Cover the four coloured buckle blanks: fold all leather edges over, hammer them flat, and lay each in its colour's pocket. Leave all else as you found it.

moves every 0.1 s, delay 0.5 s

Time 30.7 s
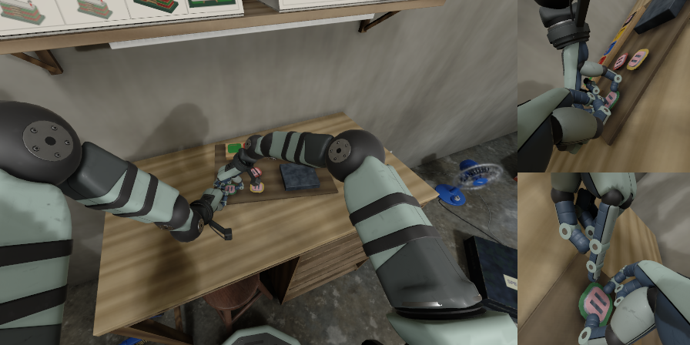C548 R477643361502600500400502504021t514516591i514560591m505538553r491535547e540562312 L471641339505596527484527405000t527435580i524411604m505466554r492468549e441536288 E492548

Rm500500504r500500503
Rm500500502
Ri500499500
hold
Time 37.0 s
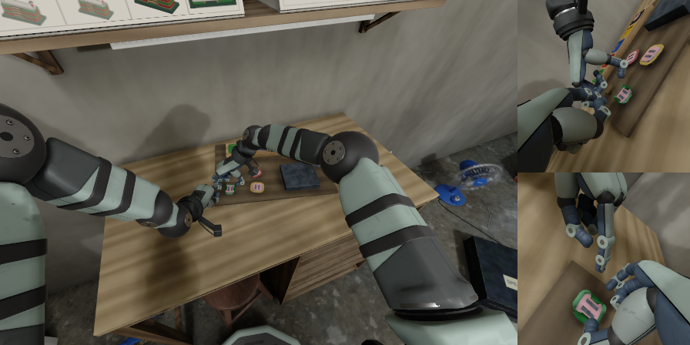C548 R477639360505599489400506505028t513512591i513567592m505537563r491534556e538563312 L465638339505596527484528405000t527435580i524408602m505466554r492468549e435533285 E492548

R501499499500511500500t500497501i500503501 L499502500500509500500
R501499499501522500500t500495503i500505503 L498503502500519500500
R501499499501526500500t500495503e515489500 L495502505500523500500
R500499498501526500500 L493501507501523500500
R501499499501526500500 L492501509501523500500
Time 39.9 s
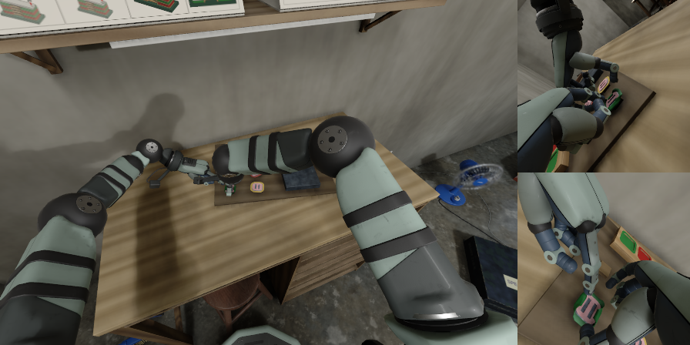C548 R477638360489599498503502600036t513506594i513572595m505537563r491534556e531553307 L459640360528596501404528496000t527435580i524407602m505466554r492468549e421582295 E492548

R501514498 L517510497
R501514498 L516513497
R501510498 L510512498
R501507498 L505511498
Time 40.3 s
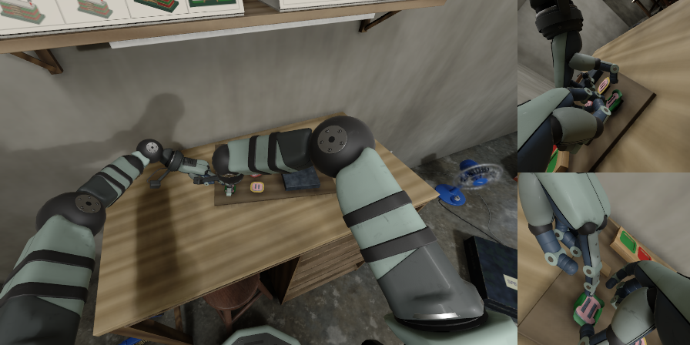C548 R477638360489599498503502600036t513506594i513572595m505537563r491534556e531553307 L459640360528596501404528496000t527435580i524407602m505466554r492468549e421582295 E492548

R501506498501500500500 L501509497
R501505499 L499509497
R501505499 L499511497
R501505499 L500510497
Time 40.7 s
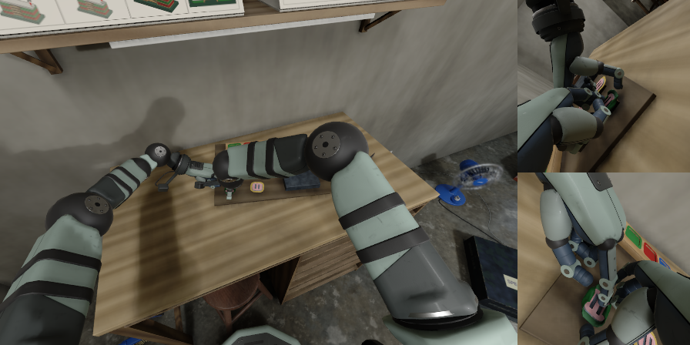C548 R477643360489599498504502600036t513506594i513572595m505537563r491534556e530556308 L464645360528596501404528496000t527435580i524407602m505466554r492468549e424584295 E492548

L501509498i500505502
Rt500503497i500497497
Rt500505497i500495497 Li501507503
Li501509504
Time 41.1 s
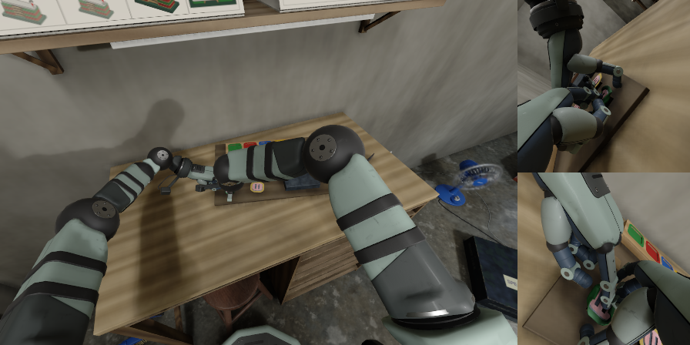C548 R477645361489599500504500600036t513506594i513572594m505536562r491534556e529557309 L463648361529596502404529496000t527435580i524401599m505466554r492468549e425588296 E492548

Rt500505499i500496500m500500501 Li500511504
Rt501504499i501495500 Li500512505
Rt500502500i500499500 Li499513505
Rt500504499i500497499m500501500r500500499 Li499513505
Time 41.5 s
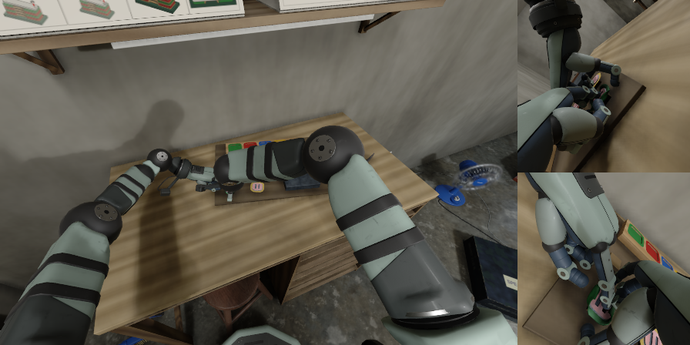C548 R477645361490599500504501600032t513508592i513570592m505536561r491534556e529558309 L463648361530595502405530496000t527435580i525400598m505466554r492468549e425590296 E492548

Rt500506499i500494499m500500498r500500497 Li499514505
Rt501507499i501494499m500500497 Li499515506
R499499499i501493499 Li499515506
R499498498m500500497r500500498 Li499516506
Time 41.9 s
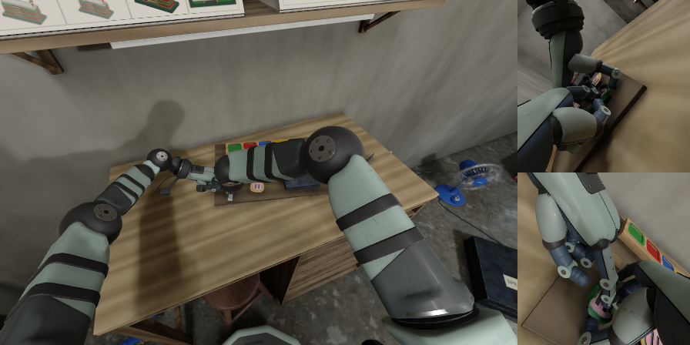C548 R477645361490599500504501600026t513513591i513566591m505536561r491534556e529558309 L463648361530595502405530496000t527435580i525401599m505466554r492468549e425589296 E492548

R500497499r500500498 Li499517506
R501496500t501506499i501495499m500500497r500500498 Li499517506
R500496500r500500498 Li499518506
R500496500t501506498i501494498m500500498r500500498 Li498519506
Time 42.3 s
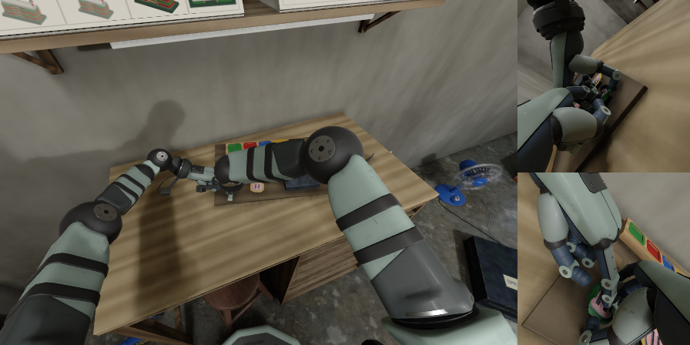C548 R477646361490599499504501600024t513514590i513565591m505537558r492534553e529558309 L463648361531595502405531496000t527435580i525402599m505466554r492468549e425589296 E492548

R501496500498500500500m500500498r500501498 Li498520506
R501497500497500500500t501506499i501493498m500501498r500501498 Li498521506
R501497500497500500500 Li498521506
R501498500497500500500t500505499i500496499r500501499 Li498522506
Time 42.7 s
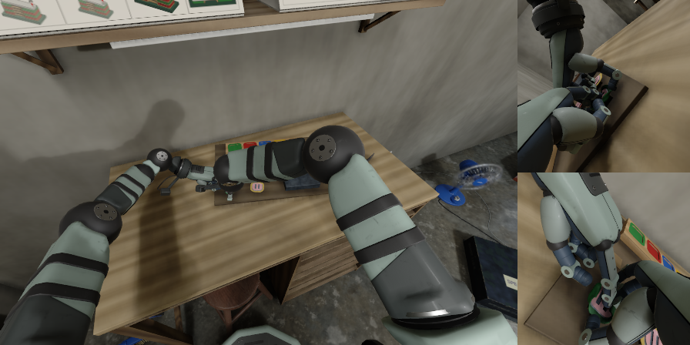C548 R477645360490599499503501600021t513516590i514564592m505537555r492534550e529557309 L464648361531595502405531496000t527435580i525403600m505466554r492468549e425589295 E492548

R501499501496500501500t500503499i500497499m500500501r500501500 Li498522506
R501499501495500501500 Li498523506
R501499501495500500500t501504499i501495498 Li497524506
R501499501496500500500t500506499i501494498 Li497524506
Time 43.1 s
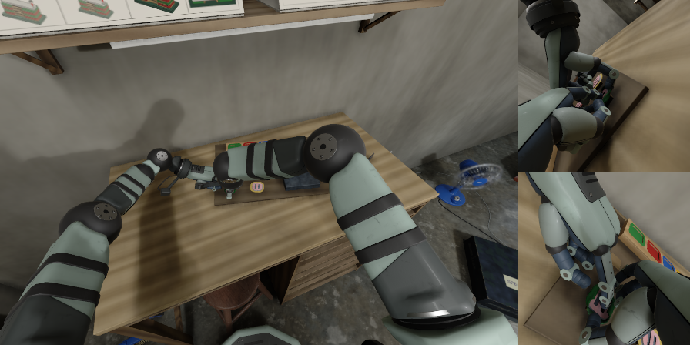C548 R477644360490599496503505600020t514517590i514562591m505538553r491535548e529557309 L464648361531595502405531496000t527435580i525404600m505466554r492468549e425589296 E492548

R501499500496500500500i501494498 Li497525506
R501499499497500500500i501494498m500500499r500500499 Li497525506
R500500499498500500500t501503500i501494499 Li497526506
Rt500496502i500500501m500499509r500498508
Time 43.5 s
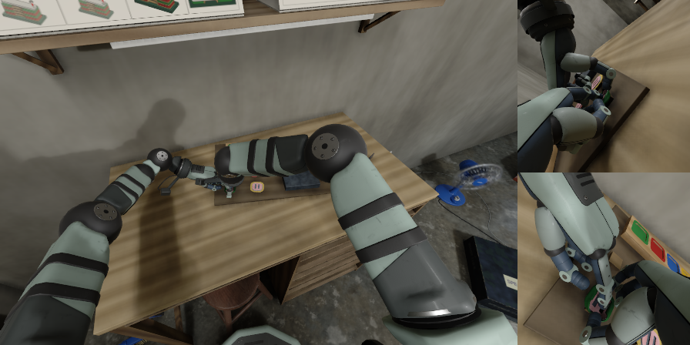C548 R477643361489599489503511599019t514518590i514561591m505538554r491536548e530557309 L464647361531595502405531496000t527435580i525405601m505466554r492468549e424589296 E492548

R500500498m500498507r500497506
R500501497502500500500m500499507r500498506
R500502498507500500500t500498500m500501503r500500503 Li497525505
R500502499507500500500m500501502e501502501
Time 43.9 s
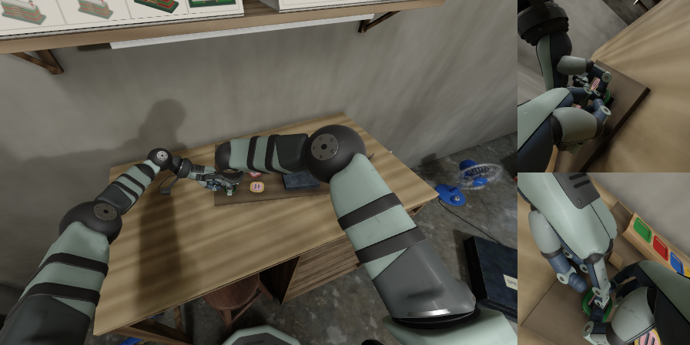C548 R477643361489598485503516599012t514524589i514559591m505538553r491536547e530557309 L464647361531595502405531497000t527435580i525406601m505466554r492468549e424589296 E492548

hold
Li497526505
R500500500i499498500 L500500499500500500500
hold
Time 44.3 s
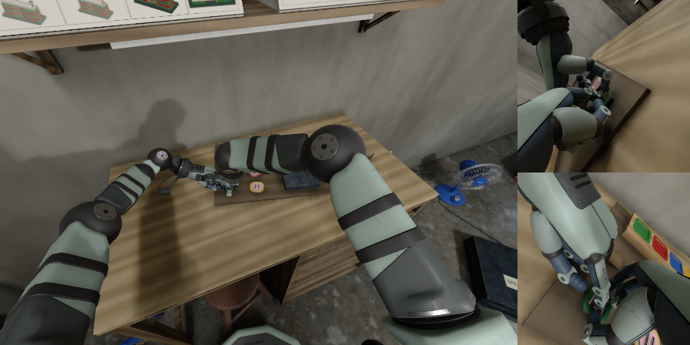C548 R477643361489599491503510599016t514520591i514561592m505536562r492533555e530557309 L464647361531595502405531497000t527435580i524406602m505466554r492468549e424589296 E492548

Ri500498500 Li498523503
Li498518502
Li498516502
L498505498i498515502
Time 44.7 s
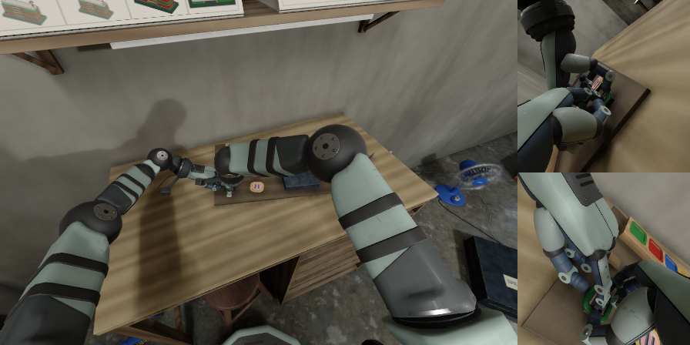C548 R477643361489599492504509600016t514519590i514560592m505537562r492534556e530557309 L464646361534594502406534497000t527435580i523414604m505466554r492468549e424589295 E492548

R500501499501500500500 L496510498499500504500i498514502
R500502499502500499500 L493517496499500507500i498513502
R499501499502500499500t499496500i499503500 L493509495498499508500i497514502
R499499499t499494500i499506499 L497490496i497517503
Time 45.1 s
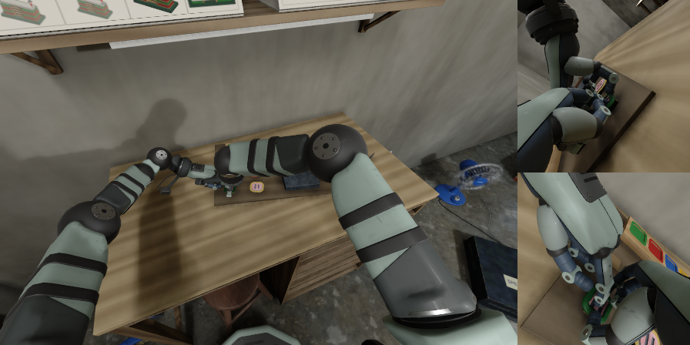C548 R477643361489599492503509600016t514519591i514560592m505537562r492534556e530557309 L465646361533594502406533497000t527435580i524415604m505466554r492468549e424589295 E492548

R500495500i499507499 L496479498
R501491500 L493477498i499513502
R501489498501500500500i500501500 L484482496i501494499
R501488498t500499500 L471489494i502488498
R501491499 L472495495i502487497
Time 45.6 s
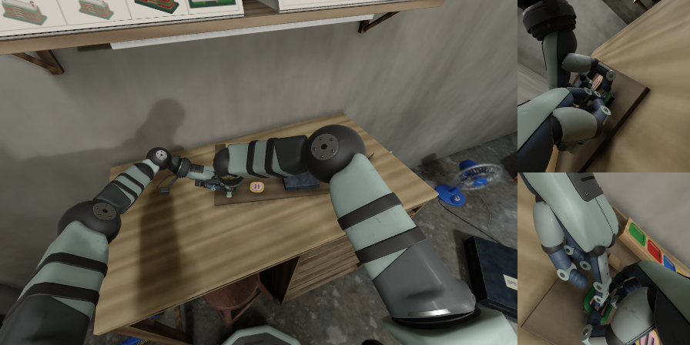C548 R477643361490599494504506600019t513517591i514561592m505537562r492534556e529557309 L463646361528596501404528496000t527435580i523409602m505466554r492468549e423585296 E492548

R501496500 L486499497i501490498
Li501493498
hold
hold
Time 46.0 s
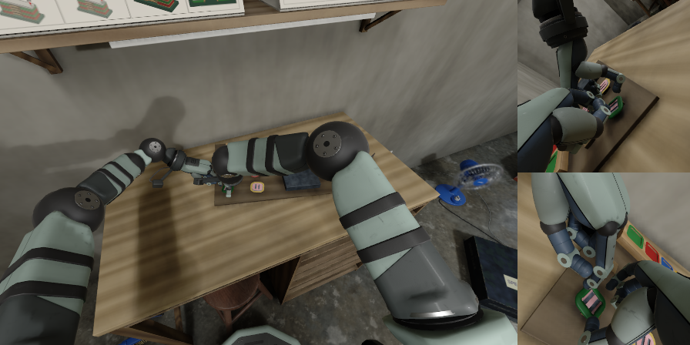C548 R477639360490599495504506600026t513513591i513566591m505537562r492534556e530554308 L455638360526597500403526496000t527435580i522419605m505466554r492468549e419579294 E492548

hold
L501499497
R500499499
R501499498
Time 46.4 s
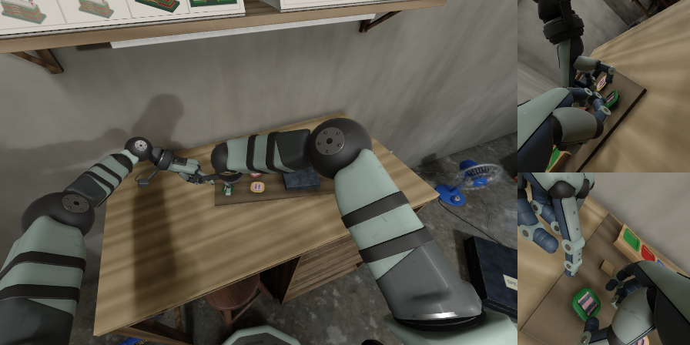C548 R477638360490599495504506600026t513513591i513566591m505537562r492534556e531554307 L452638359526597500403526496000t527435580i524409602m505466554r492468549e418580293 E492548

hold
hold
R501500500500501500500
R499503500501505497500
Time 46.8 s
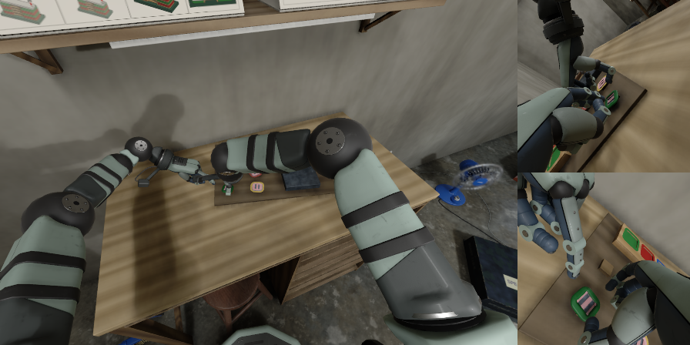C548 R477638360490599495504506600026t513513591i513566591m505537562r492534556e530554307 L452638359526597500403526496000t527435580i524408602m505466554r492468549e418580293 E492548

R497506499502510494500
R496508498502512492500
R496508498502510493500
R498508498501506496500
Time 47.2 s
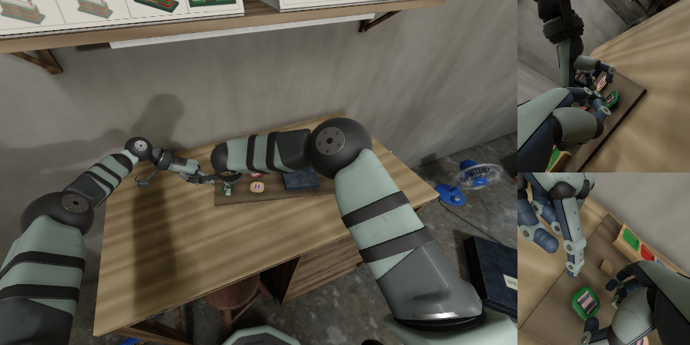C548 R477638360490599495505506600026t513513591i513566591m505537562r492534556e530554307 L452638359526597500403526496000t527435580i524408602m505466554r492468549e417580293 E492548

R501508499
R502505499
hold
hold
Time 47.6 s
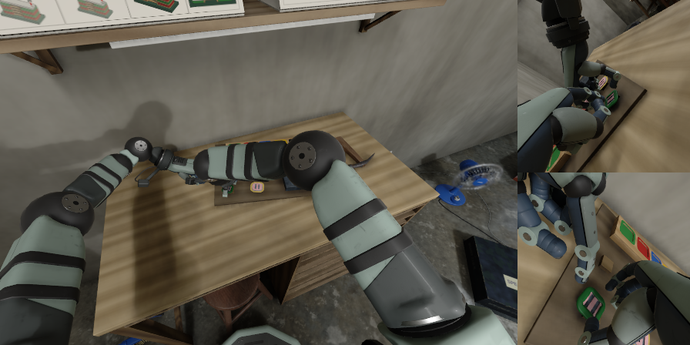C548 R475641360499600498519502598026t513513591i513566591m505537562r492534556e519559304 L452638359526597500403526496000t527435580i524408602m505466554r492468549e418580293 E492548

Rt500501500i500498500
Rt501505500i501495500
Rt501508500i501492500
Rt501511500i501490500
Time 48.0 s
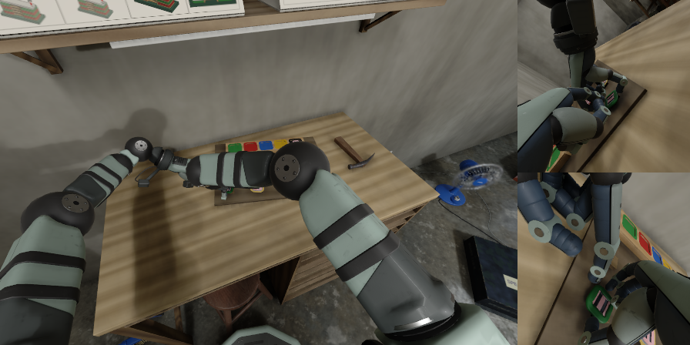C548 R475644360500600498521502598026t513513591i513566591m505537562r492534556e516561303 L452638359526597500403526496000t527435580i524408602m505466554r492468549e418580293 E492548

Rt501508500i501490501
Rt500499500i500500499
Rt500498499i501498498m500500498r500500498
Rt499501498i501495497m500500497
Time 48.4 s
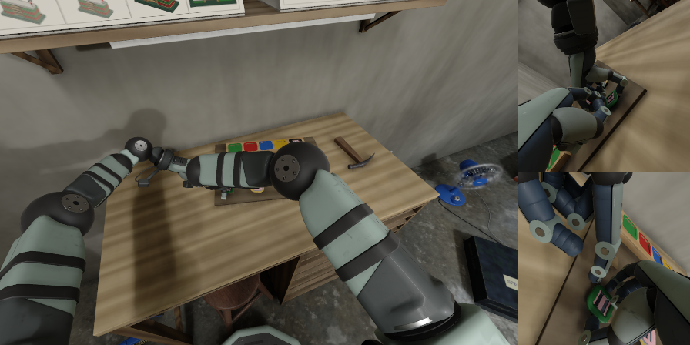C548 R475644360500600498521502598020t514517591i514562591m505537562r492534556e517561303 L452638359526597500403526496000t527435580i524408602m505466554r492468549e418580293 E492548

Rt500503498i501495498r500500497
Rt500507498i501493498m500500497
Rm500500497r500500498
Rr500500498
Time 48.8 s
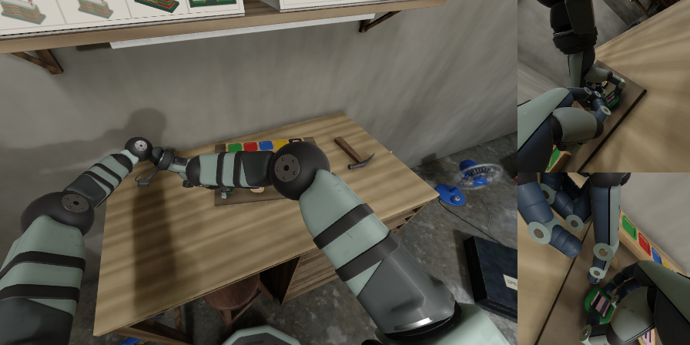C548 R475644360500600498521502598018t514517591i514559591m505537562r492534555e517561303 L452638359526597500403526496000t527435580i524408602m505466554r492468549e418580293 E492548

Rm500500497r500500498
R502499499r500500498
R502496499
R501492499m500500498r500500498
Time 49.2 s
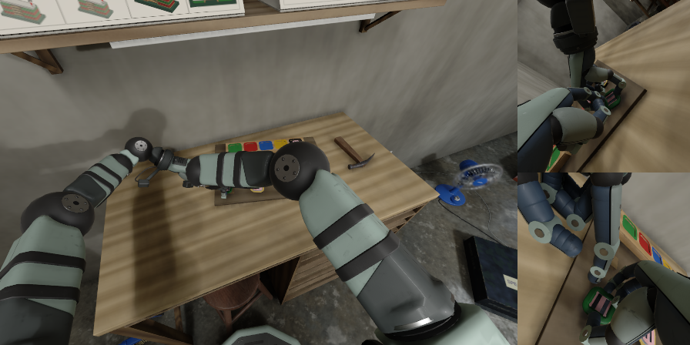C548 R475644360500600498521502598016t514518591i515557591m505537558r492534553e517561303 L452638359526597500403526496000t527435580i524408602m505466554r492468549e418580293 E492548

R501489499
R503487499
R511485502500499500500m500501498r500501498
R522484506500498500500
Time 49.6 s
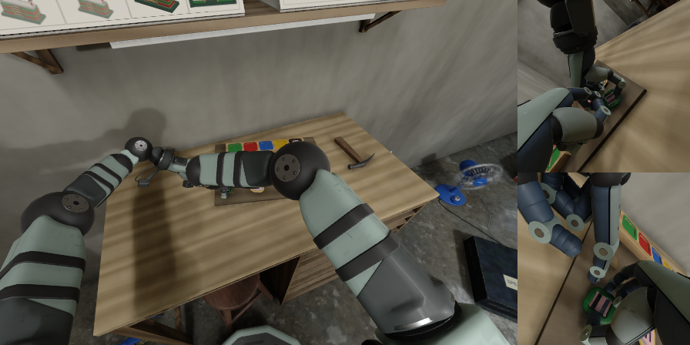C548 R475643360500600498521502598016t514519591i515557591m505537555r492534550e517561303 L452638359526597500403526496000t527435580i524408602m505466554r492468549e418580293 E492548

R534489509500495500500
R544495511500493500500
R549499513500493501500t501506497i501494499r500501500
R549499514500493501500
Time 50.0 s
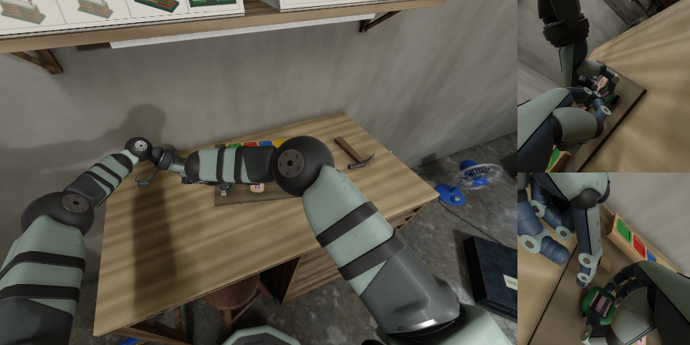C548 R478637361500600498520502598016t514519591i515557591m505537553r492534548e519557304 L452638359526597500403526496000t527435580i524408602m505466554r492468549e418580293 E492548

R549499513500493500500e547497507
R548499513500493500500e545498504
R549499513500493500500e544499501
R549499513500493500500e541500498
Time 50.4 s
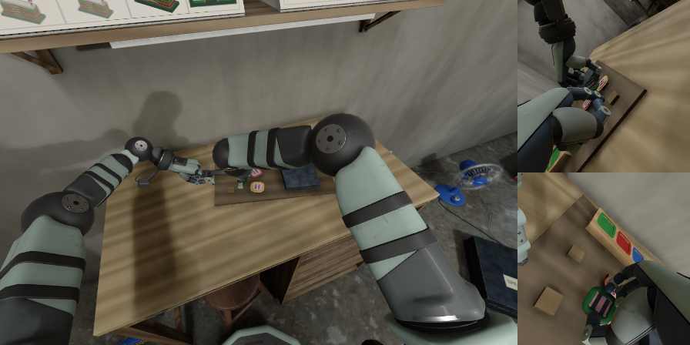C548 R493635365500600498512502599016t514519591i515557591m505538552r492535547e535550308 L452638359526597500403526496000t527435580i524408602m505466554r492468549e418580293 E492548

R548500513500493500500
R547500514500493501500
R544501512500493501500
R540502511500494500500
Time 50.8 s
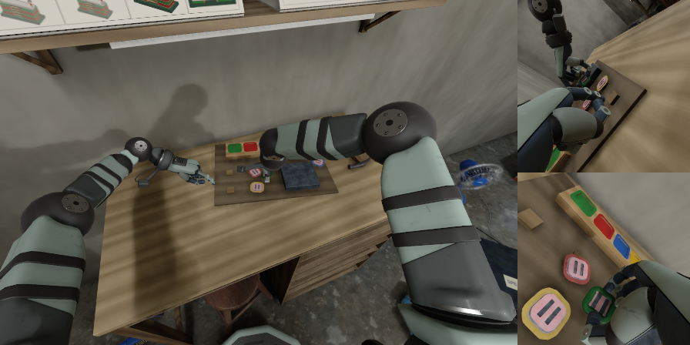C548 R513636371500600498502502600016t514519591i515558591m505538552r492536547e555548309 L452638359526597500403526496000t527435580i524408602m505466554r492468549e417580293 E492548

R533501509500496500500
R525501507500497500500
R515500503501498500500
hold
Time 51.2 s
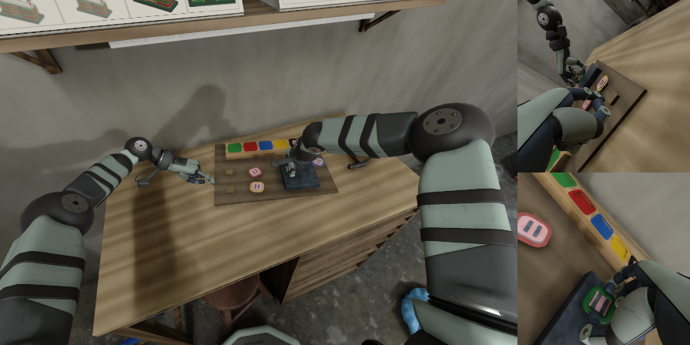C548 R533636377500600498491502600016t514519591i515558591m505538552r492536547e571548307 L451638359526597500403526496000t527435580i524408602m505466554r492468549e417580293 E492548

hold
hold
R499499499
hold
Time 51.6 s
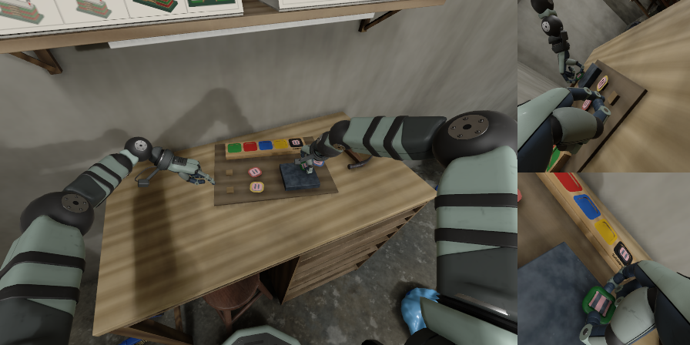C548 R544637380500600498486502599016t514519591i515558591m505538552r492536547e577549305 L451638359526597500403526496000t527435580i524408602m505466554r492468549e417580293 E492548

R499499499
R499499499
R499499499
hold
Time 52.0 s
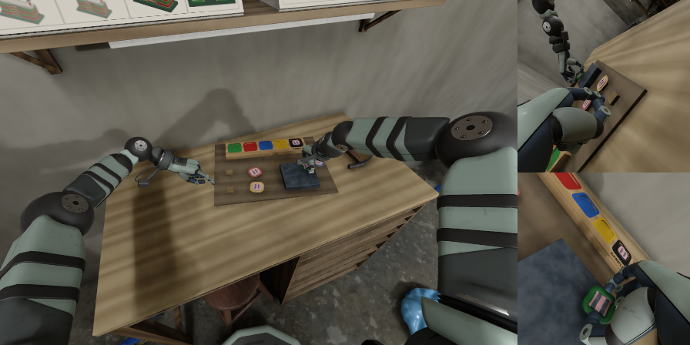C548 R544637380500600499486501599016t514519591i515558591m505538552r492536547e577549305 L451638359526597500403526496000t527435580i524408602m505466554r492468549e417580293 E492548

hold
R500504499
R501508499
R501509499
R500506499
R500503499
Rt500504498i500495498
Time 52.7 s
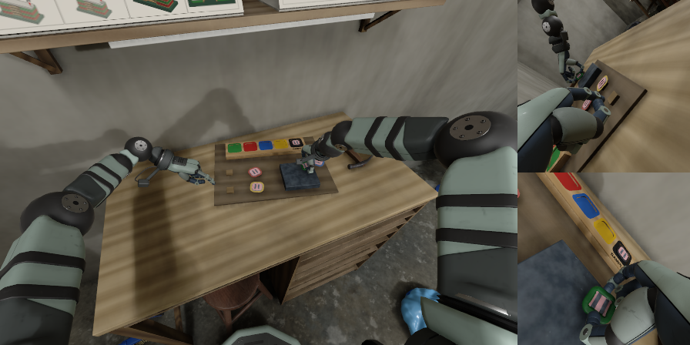C548 R544637380500600499486501599016t514519591i515558591m505538552r492536547e577550305 L451638359526597500403526496000t527435580i524408602m505466554r492468549e417580293 E492548

Rt500501500i500498500
Rt500499500i500499500
Ri501500500
Rt500498500i500501499
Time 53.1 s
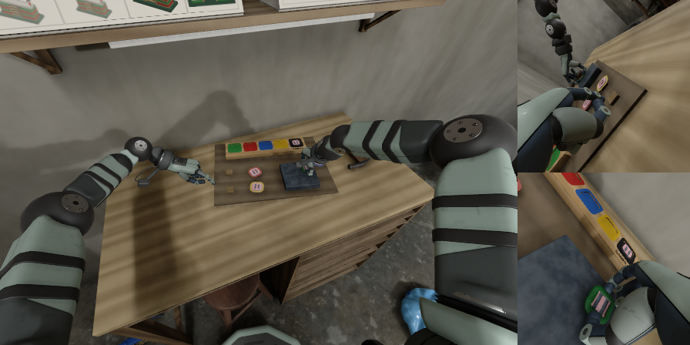C548 R544640381500600499486501599016t514519591i515558592m505538552r492536547e577551306 L451638359526597500403526496000t527435580i524408602m505466554r492468549e417580293 E492548

Ri500501500
Rt500496501i500503500
Rt499493500i499508500m500499503r500499502
Rt498493500i498510500m500499506r500499504
